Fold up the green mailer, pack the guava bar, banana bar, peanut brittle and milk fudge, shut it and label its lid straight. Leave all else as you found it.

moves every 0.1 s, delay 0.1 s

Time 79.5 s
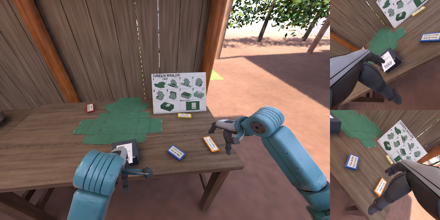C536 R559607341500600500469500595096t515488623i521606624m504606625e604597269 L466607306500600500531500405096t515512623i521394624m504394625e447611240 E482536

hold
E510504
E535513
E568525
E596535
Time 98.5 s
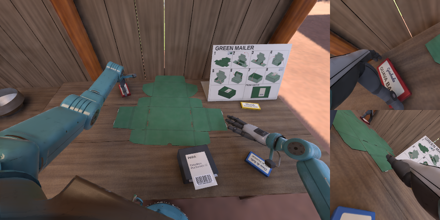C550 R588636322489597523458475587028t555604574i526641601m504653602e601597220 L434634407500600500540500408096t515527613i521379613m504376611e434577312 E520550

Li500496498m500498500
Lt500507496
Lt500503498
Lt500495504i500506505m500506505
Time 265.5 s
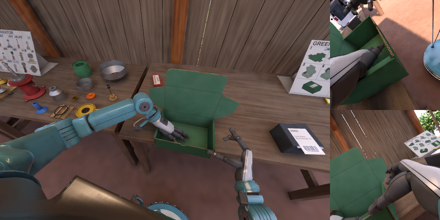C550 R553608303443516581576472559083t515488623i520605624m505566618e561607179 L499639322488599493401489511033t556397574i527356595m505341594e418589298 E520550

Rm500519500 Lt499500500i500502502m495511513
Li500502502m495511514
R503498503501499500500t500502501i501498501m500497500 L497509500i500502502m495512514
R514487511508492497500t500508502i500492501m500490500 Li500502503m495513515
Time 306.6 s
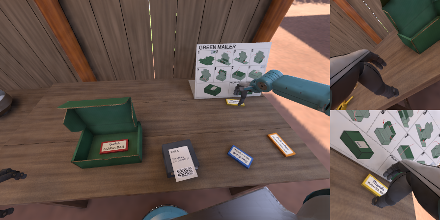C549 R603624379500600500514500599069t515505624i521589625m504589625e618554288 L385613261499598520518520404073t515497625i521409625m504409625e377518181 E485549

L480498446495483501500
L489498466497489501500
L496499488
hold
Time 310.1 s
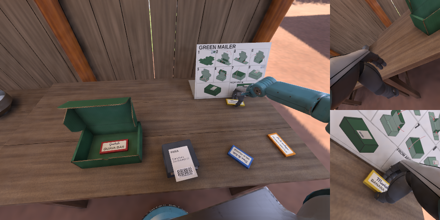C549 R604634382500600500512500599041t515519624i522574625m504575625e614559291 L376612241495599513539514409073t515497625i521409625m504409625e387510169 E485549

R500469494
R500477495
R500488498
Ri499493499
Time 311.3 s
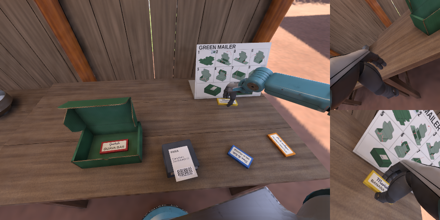C549 R580618367499600493506507600041t515518624i521574625m504575625e620553287 L376612241495599513539514409073t515497625i521409625m504409625e387510169 E485549

R444493469497498500500e490506511
R445492468498498500500
R446493466499498500500
R447493465500497500500
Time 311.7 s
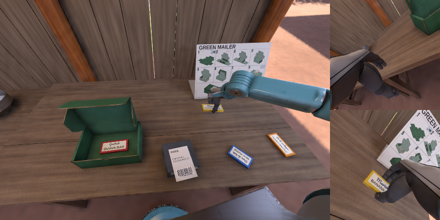C549 R556615354500600490504510599041t515518624i521574625m504575625e616555291 L376612241495599513539514409073t515497625i521409625m504409625e387510169 E485549

R447493464500495501500
R448493464501493502500
R448493463502491503500e477512515
R449494463502489504500e475512515
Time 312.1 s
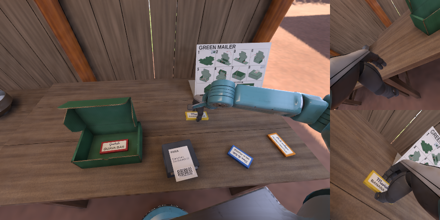C549 R534612338499600492495508600041t515518624i521574625m504575625e608561297 L376612241495599513539514409073t515497625i521409625m504409625e387510169 E485549

R448494464503486506500e475514513
R448494464503484506500e473515513
R449493463503483507500
R449494463503482507500
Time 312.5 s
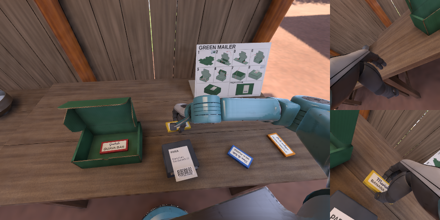C549 R511610323492600496474502597041t515518624i521574625m504575625e597567303 L376613241495599513539514409073t515497625i521409625m504409625e387510169 E485549

R449495463503482507500
R449496463503484506500e461515509
R451497466503487505500e457512508
R454498471503489503500
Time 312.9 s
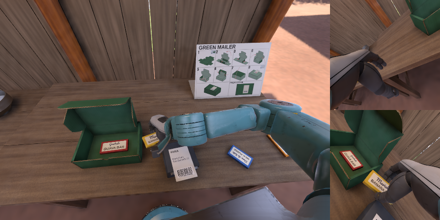C549 R490608307484599497452494587041t515518624i521574625m504575625e582574307 L376613241495599513539514409073t515497625i521409625m504409625e387510169 E485549

R458498478502492501500
R461499485501495500500
R461500492501499498500
R460501499501501496500e452497500
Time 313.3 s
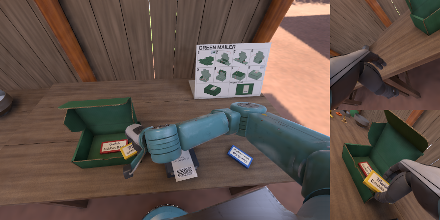C549 R472607299483599499443492582041t515518624i521574625m504574625e562578308 L376613241495599513539514409073t515497625i521409625m504409625e387511170 E485549

R458501508501504495500e451492499
R456502516500507493500e450490496
R453502525499509491500e446482495
R454505530499510491500e446469496
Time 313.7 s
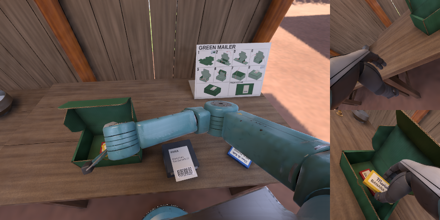C549 R454608303493600500449497586041t515518624i521574625m504574625e541575307 L376613241495599513539514409073t515497625i521409625m504409625e387510169 E485549

R470517523500507494500e466479496
R489529513e490500495
R500537506e502514494
R501537504e504516493
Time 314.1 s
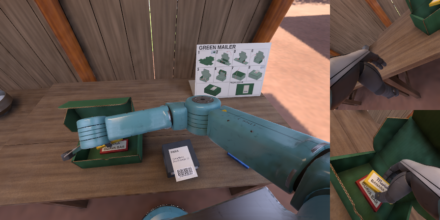C549 R443615311501600500456501590041t515518624i521574625m504574625e526568305 L377613241495599513539514409073t515497625i521409625m504409625e387510170 E485549

R500528502e502512494
R500517501
R501512500
R501510500
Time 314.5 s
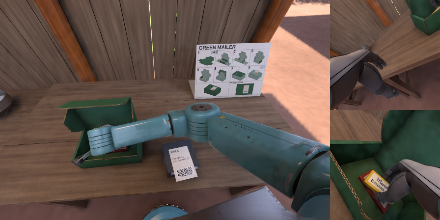C549 R443628312500600500456500590041t515518624i521574625m504574625e527574303 L376613241495599513539514409073t515497625i521409625m504409625e387511169 E485549

R500507500
Rt501508499i500495500m500498500
Rt500503500i500498500m500499500
Rt500499500i500501500m500501500
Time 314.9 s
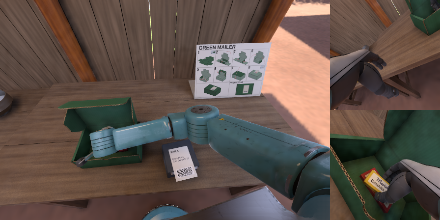C549 R443630312500600500456500590041t515518624i521574625m504575625e527575302 L376613241495599513539514409073t515497625i521409625m504409625e387511169 E485549

Rt500499500i500501500m500501500
Rt500498500i500502500m500502500
Rt500498500i500503500m500503500
Rt500494500i500506500m500506500
Rt500492500i500512500m500509500
hold
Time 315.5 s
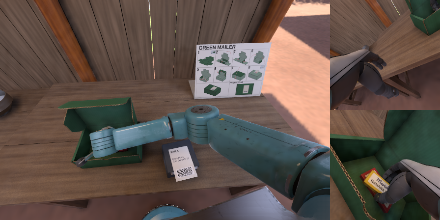C549 R443630312500600500456500590049t515514625i521578625m504579625e527575302 L376613241495599513539514409073t515497625i521409625m504409625e387511169 E485549

Ri500505500
hold
Ri500499500
Ri500499500
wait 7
R500479499
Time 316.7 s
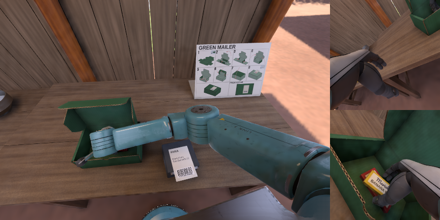C549 R444630312500600500456500590063t515508625i521586626m504586625e527575302 L376613241495599513539514409073t515497625i521409625m504409625e387511169 E485549

R500458498
R500450497e497478511
R504454494500498499500t500497500i500503500m500504500e500474514
R523469485498485498500t500495500i500505500m500506500e524480520
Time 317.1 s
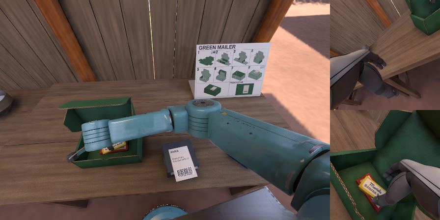C549 R443619311500600500456500590063t515508625i521586626m504586625e527570305 L376613241495599513539514409073t515497625i521409625m504409625e387511169 E485549

R546486477496471497500e551491524
R559495475494465496500e566495522
R561497477493464496500
R562497482493467496500
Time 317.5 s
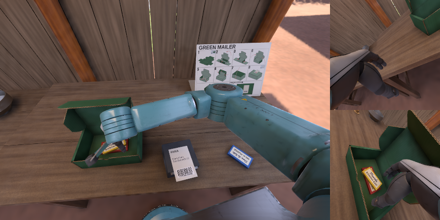C549 R459607303504600496429505570073t515503625i521591626m504591625e544564314 L376612241495599513539514409073t515497625i521409625m504409625e387510169 E485549

R563498487492470497500
R565500495491475497500 L500500500
R565501501491480498500
R565502505491485499500e570484480
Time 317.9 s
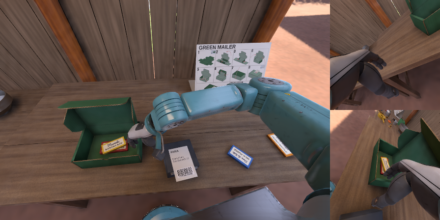C549 R483606297510599490408513536073t515503625i521591626m504592625e574560315 L376612241495599513539514409073t515497625i521409625m504409625e387510169 E485549

R565503508491489499500
R565504511491492500500
R565505512492495501500
R565507512493496501500
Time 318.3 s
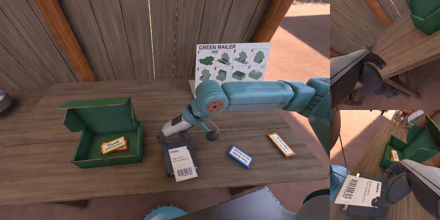C549 R514607300515597480402517513073t515503625i521591626m504592625e603554304 L376612241495599513539514409073t515497625i521409625m504409625e387510169 E485549

R565508512494496502500
R565508511495496503500
R565509510497495503500
R564509510499493503500
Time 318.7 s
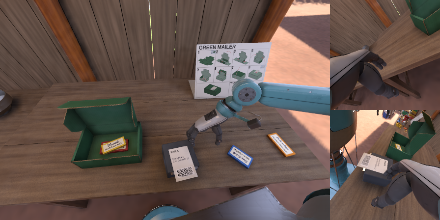C549 R541610305512595472401514506073t515503625i521591626m504592625e621548286 L376612241495599513539514409073t515497625i521409625m504409625e387510169 E485549

R564510510500492504500
R564511509501491505500
R564512509503490505500
R564511508505490504500
